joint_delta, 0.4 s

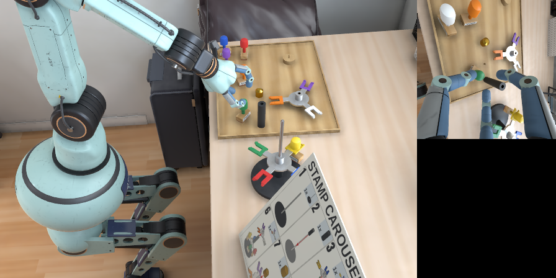R joints 18 -18 130 48 34 -12, 427 -26 854, 55 20 -81, 67 -69 28, 42, tips 0 -29 146, 25 15 147, -25 14 147. Torso joints 9. Base. Camera 252 -887 1644, 6 67 -74, 98 -17 -7

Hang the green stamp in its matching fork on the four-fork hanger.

R498505506513492484501t500500501i500500500m500500500
